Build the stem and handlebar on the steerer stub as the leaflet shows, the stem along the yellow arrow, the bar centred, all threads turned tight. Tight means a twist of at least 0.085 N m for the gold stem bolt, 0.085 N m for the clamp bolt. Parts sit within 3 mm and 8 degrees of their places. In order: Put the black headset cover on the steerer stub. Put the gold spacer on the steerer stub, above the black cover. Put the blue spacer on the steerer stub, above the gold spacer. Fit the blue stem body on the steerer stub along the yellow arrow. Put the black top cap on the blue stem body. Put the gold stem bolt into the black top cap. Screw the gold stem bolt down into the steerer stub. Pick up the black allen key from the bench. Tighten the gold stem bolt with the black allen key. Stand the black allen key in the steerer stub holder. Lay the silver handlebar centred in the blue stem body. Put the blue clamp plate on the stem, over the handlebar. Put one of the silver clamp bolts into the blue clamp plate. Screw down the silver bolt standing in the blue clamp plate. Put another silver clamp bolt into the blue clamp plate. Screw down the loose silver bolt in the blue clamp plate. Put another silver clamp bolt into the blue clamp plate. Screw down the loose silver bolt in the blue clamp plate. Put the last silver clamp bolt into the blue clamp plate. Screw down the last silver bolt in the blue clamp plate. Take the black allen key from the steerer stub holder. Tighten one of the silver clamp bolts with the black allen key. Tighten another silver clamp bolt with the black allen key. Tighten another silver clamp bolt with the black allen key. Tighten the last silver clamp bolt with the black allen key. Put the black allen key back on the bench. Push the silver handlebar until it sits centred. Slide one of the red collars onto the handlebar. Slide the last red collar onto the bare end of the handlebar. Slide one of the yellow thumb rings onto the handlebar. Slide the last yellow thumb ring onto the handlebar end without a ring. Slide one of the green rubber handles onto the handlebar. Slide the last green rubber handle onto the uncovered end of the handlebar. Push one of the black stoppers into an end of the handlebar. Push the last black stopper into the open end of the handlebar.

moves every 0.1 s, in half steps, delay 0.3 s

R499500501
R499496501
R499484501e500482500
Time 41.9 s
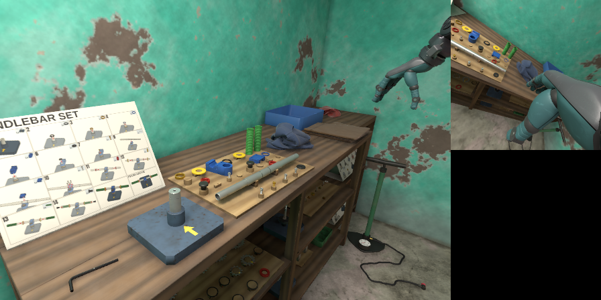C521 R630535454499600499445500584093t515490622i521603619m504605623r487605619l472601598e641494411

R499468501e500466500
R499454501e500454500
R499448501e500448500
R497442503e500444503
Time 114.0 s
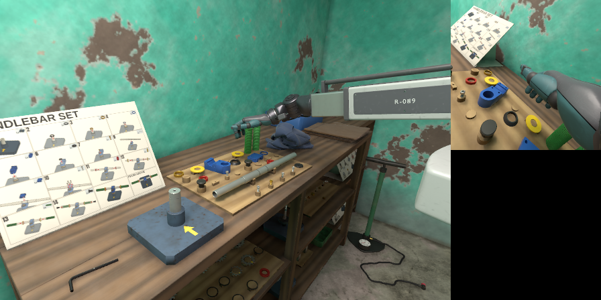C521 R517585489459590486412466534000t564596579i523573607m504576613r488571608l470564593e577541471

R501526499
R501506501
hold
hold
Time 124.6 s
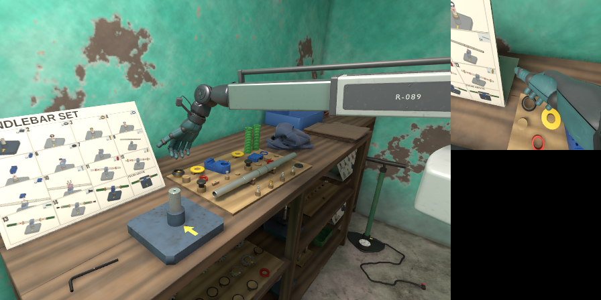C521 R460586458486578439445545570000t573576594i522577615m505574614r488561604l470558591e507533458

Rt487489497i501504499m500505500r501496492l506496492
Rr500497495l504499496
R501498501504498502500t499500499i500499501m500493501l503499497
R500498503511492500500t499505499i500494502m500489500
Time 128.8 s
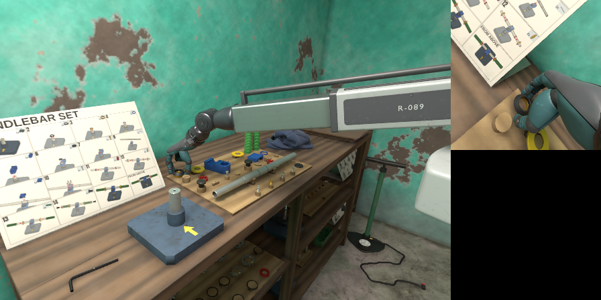C521 R460602462499600500411499545043t515517622i524574623m506575623r491531578l482532570e509546442

Rr500499496l501500497
Rr500499496
Rl501500498
Rt501504500i499498500m500499500r500500498
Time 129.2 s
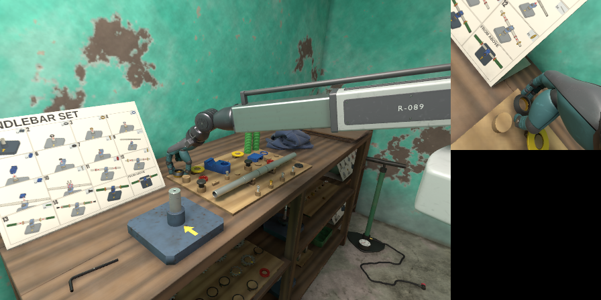C521 R460602462498600500411499545041t515517622i524573623m506573623r492530572l482531565e509546442

R501498501t501503500r500500499l501500501
R501482501t500502500r500501501
R501464499i500498500m500500499l501501503
R505454479500498500500t500501500r499501502l500501503
R509452454500494500500i500499500r499500502
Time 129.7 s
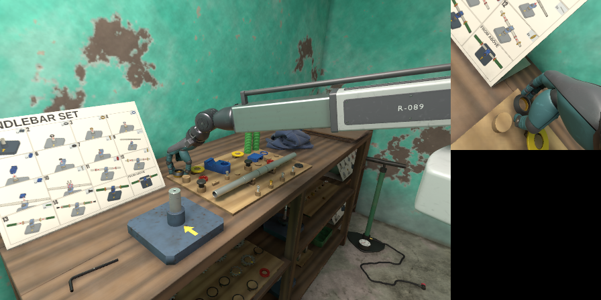C521 R460601462498600500411499545041t515517622i523574623m506573623r492530571l483531564e510545442

R512454428500492500500l500500502
R516460411499490499500m500500501r500500501l501500502
R516462406497488500500t500501500r500500501
R516464406499488501500l501501502
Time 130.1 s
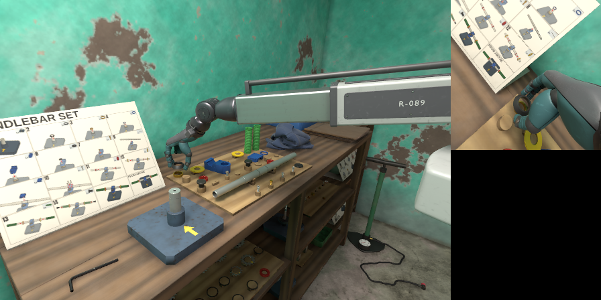C521 R462591452498600500409498542042t515517622i524574623m506574622r491530575l482532567e512536434

R515464404500488500500
R515462404499486499500
R516462406497486500500
R516464406497488500500
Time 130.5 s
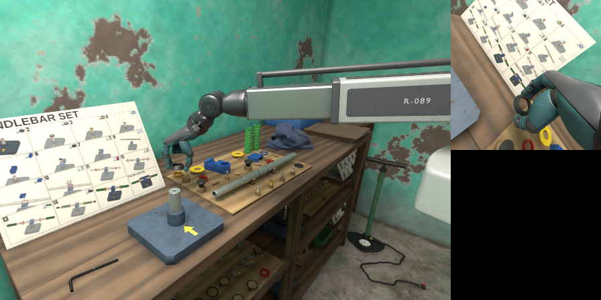C521 R465582430498600500406498534042t515516622i524574623m506574623r491531576l482532568e517529417

R516464406499488499500r500501500
R516464406499488499500
R514464407497488500500
R514470413497488500500r500499500l500500501
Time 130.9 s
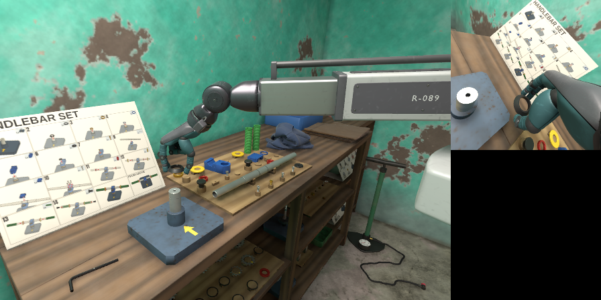C521 R468574409499600500403499525042t515516622i524574623m506574623r491531576l482532569e522522401

R511496438499492499500
R505518468500496500500
R500518489
R501506499497498500500
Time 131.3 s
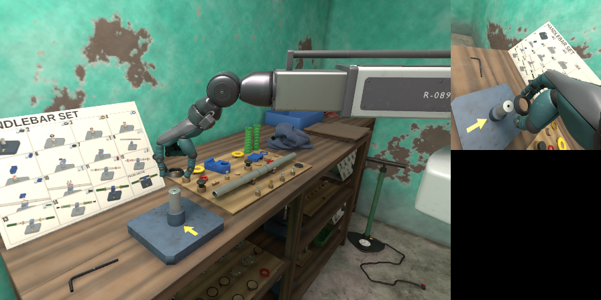C521 R471569390499600500401499517042t515516622i524574623m506574623r491531577l482532569e525518388

hold
hold
R500506503
R498514504501500499500
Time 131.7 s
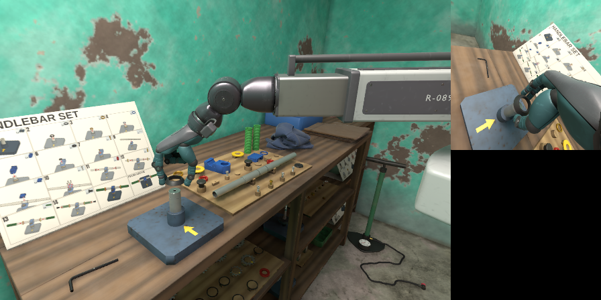C521 R471571389499600499401499516042t515516622i524574623m506574623r492531577l482532569e525520387

R498516504
R498514504
R498514504501500501500
R498514504503500500500
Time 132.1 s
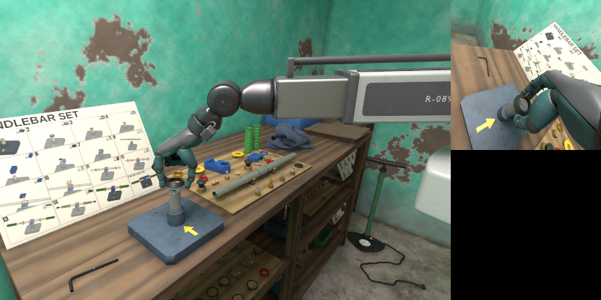C521 R471574389499600499401499516042t515516622i524574623m506574623r492531577l482532569e525522387

R500512503
R500510503
R500508503
R500506503
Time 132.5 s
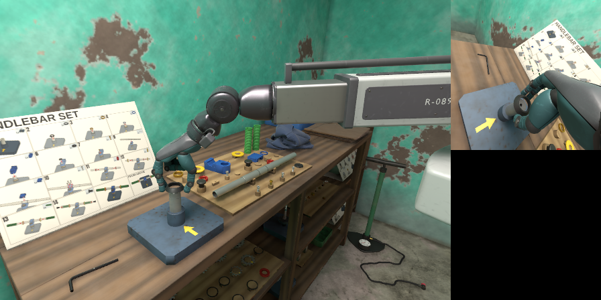C521 R471577389499600501401499516042t515516622i524574623m506574623r492531577l482532569e524524386

R500504503
hold
hold
hold
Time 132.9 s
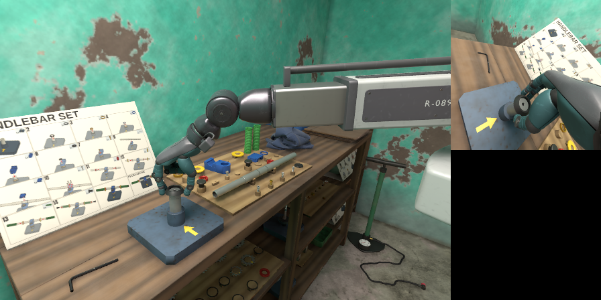C521 R471579389499600501401499516042t515516622i524574623m506574623r492531577l482532569e524526386

R500504503
R500510503
R500516503
R503522503
R503526503
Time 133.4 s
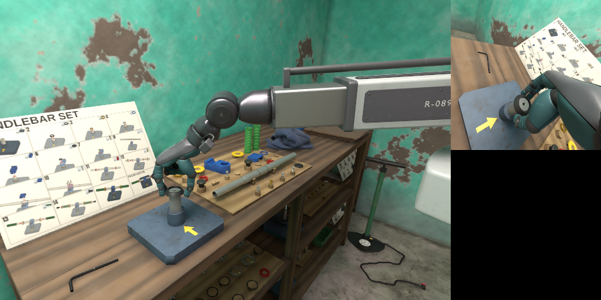C521 R470580389499600501401499516042t515516622i524574623m506574623r492531577l482532569e524527386

R500528503
R500528503
R500526503
R500522503
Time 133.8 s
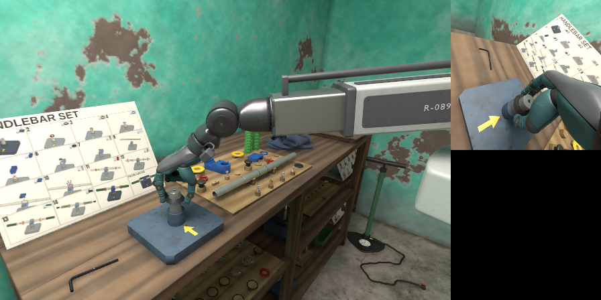C521 R471586389499600501401499516042t515516622i524574623m506574623r492531577l482532569e524531386

R500516503
R501508501
hold
hold
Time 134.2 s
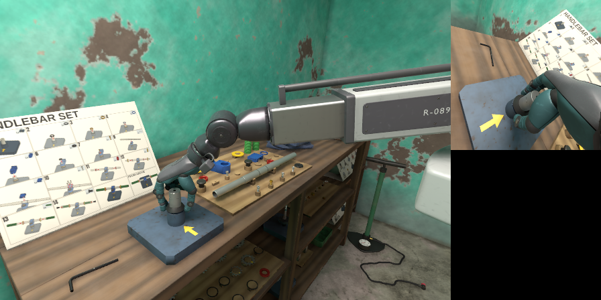C521 R471591389499600501401499516042t515516622i524574623m506574623r492531577l482532569e524536386

hold
Rt500501500
Rt500501500i500499500
Rt500499500i500501500m500501500
hold
Rt500498500i500502500m500502500
Rt500498500i500502500m500502500
Rt500495500i500506500m500506500r500500501
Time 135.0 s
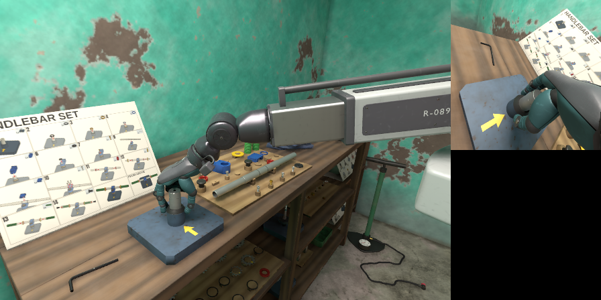C521 R471591389499600501401499516043t515516622i524574624m506574623r492531577l482532569e524536386

Rt500495500i500508500m500507500
Rt500497500l500501501
Rt500501500i500503500
R501488504
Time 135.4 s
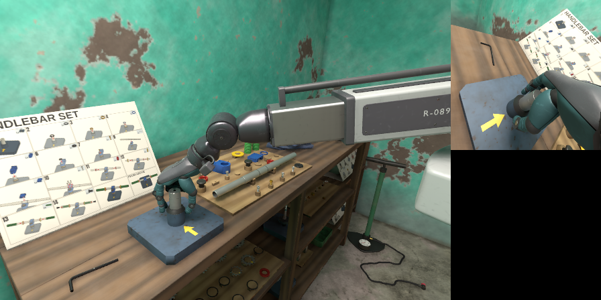C521 R471591389499600501401499516053t515512622i524580624m506580623r492531578l482532569e524536386

R501468504t500502500i500499500
R500450503
R500438503
R501438501
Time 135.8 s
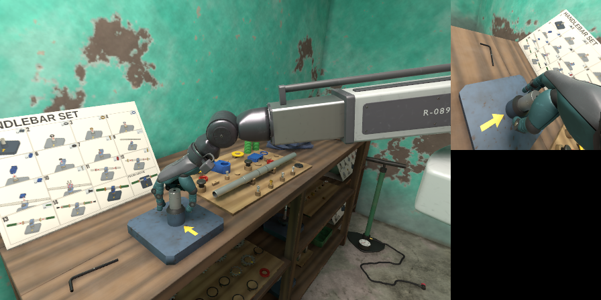C521 R471588389499600501401499516055t515512622i524583624m506582623r492531578l481533570e524533386

R501444501r500501500
R500462503
R500484503
hold
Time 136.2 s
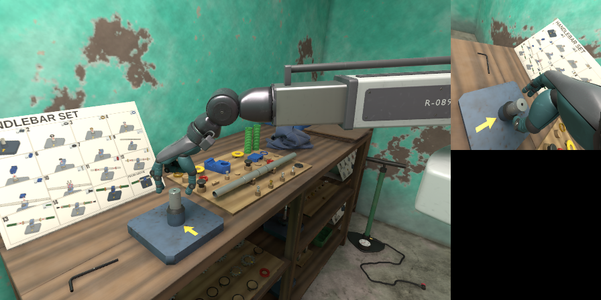C521 R471575389499600501401499516054t515513622i524582624m506583623r492531578l481533570e524522386

hold
R496506528500504500500t500501500i500504500m500498500
R492512556500508500500t500504500i500501500m500496500
R489516579500510500500
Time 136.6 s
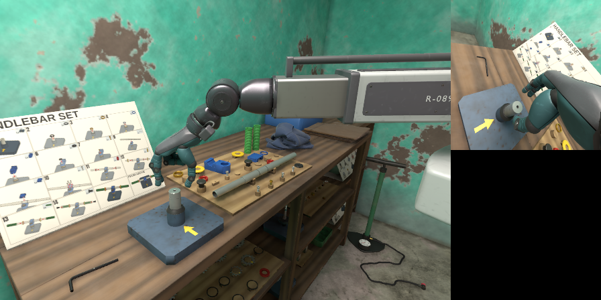C521 R471573389499600501401499516054t515513622i524582624m506583623r492532579l482533570e524521386

R488520593500510500500i500495500
R487522600499512501500t500500499i500503499m500498499r500499499l501500500
R487522600499512501500t500502499i500503500m500497499r500499496l501499498
R487522600500512500500t500499500i500503500m500499500r500500499l500500501
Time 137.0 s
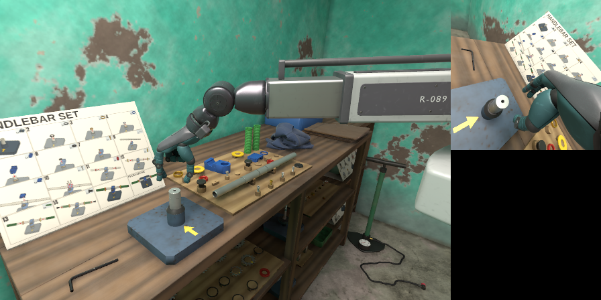C521 R468576405500600501403500522049t515516622i524582624m506579623r492532579l482533570e521524398

R485522599500512500500t500500501i500496500m500501500l500500501
R487522597500512500500i500496499r500500501
R488522599500512500500t500501500i500499500
R488522599500512500500i500498500
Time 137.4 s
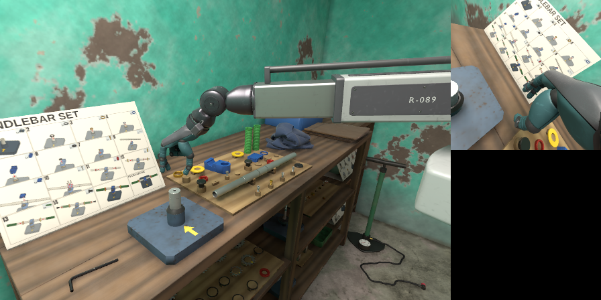C521 R465582426500600499405500531049t515516622i524584623m506577623r492531577l482532570e517528415

R485522599500514500500t500500499m500499500
R487522597500514500500t500503499i500496500m500498500r500499497l501500498
R488524590500512500500t500499500i500501500m500500501r499500500l500500501
R492532562t500499500i500498500m500501500l500500501
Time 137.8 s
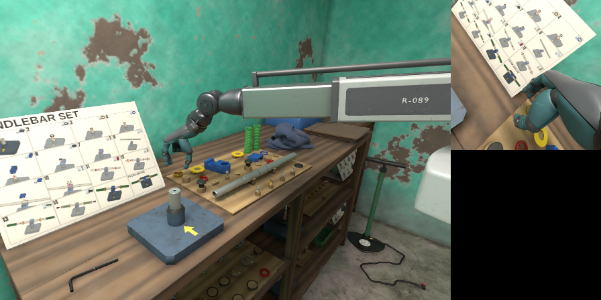C521 R462587448500600499408500540047t515517622i524581623m506578623r492531578l482532570e512533431

R496536534503504500500t500502500i499500500m500499500r500500499l501500500
R500522514t500499500i500501500m500500499r501500500l501500501
R501506504500500500500i500499500
Rm500501500
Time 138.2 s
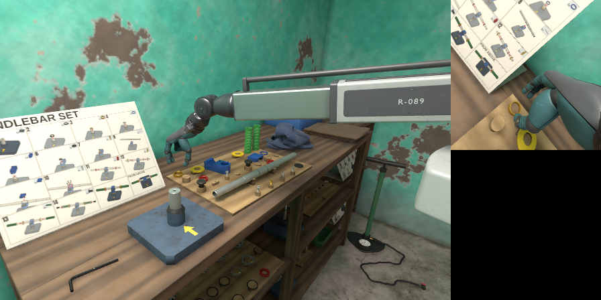C521 R460594461500600499411501545046t515518622i524579623m506578623r491531578l481532570e509538442

Rr499500500
R501502501
R500516500
R497528500
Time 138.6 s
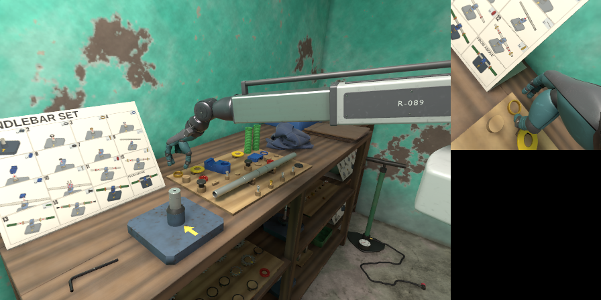C521 R460594462500600499411501545046t515517622i524578623m506578623r492531578l482532571e509539443

R497532500
R499530501
R501518501
hold
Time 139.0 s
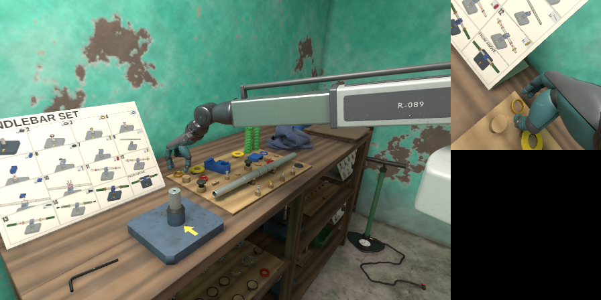C521 R460600462500600499411501545046t515517622i524578623m506578623r491531579l482532571e508544442

hold
Rt500503500i500496500m500497500
Rt500504500i500495500m500495500
Ri500494500
Rt500504500i500493500m500495500
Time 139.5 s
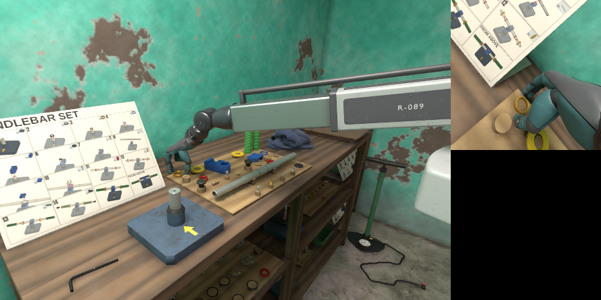C521 R460602462500600499411501545046t515517622i524578623m506578623r491531579l482532571e508546442

Rt500503500i500493500m500496500
Rt500503500i500493500m500495500
Rt500504500i500492499m500496500
Rt500499500i500498499m500496500
